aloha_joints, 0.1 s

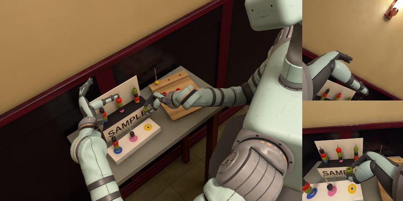R joints 17 12 -39 116 6 -93 135, 464 -45 146, 53 53 -66, 71 -71 0, 6, tips 13 25 104, 14 51 105, 5 37 54. L joints 31 47 -16 110 113 -33 49, 487 116 402, -7 -100 -4, -98 8 -19, 81, tips 13 10 103, 18 -89 104, 3 -89 105. Torso joints 367. Camera 17 538 962, 40 -56 -72, -87 -47 -12
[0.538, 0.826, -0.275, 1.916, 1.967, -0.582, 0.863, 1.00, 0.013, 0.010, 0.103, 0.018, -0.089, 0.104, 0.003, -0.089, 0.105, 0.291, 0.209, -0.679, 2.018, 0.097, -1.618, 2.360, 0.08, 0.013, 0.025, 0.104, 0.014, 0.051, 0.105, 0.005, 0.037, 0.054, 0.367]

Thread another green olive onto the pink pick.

[0.537, 0.826, -0.274, 1.916, 1.969, -0.582, 0.862, 1.00, 0.013, 0.010, 0.103, 0.018, -0.089, 0.104, 0.003, -0.089, 0.105, 0.413, 0.158, -0.705, 1.914, 0.143, -1.613, 2.358, 0.00, 0.014, 0.039, 0.100, 0.016, 0.037, 0.100, 0.005, 0.038, 0.053, 0.367]
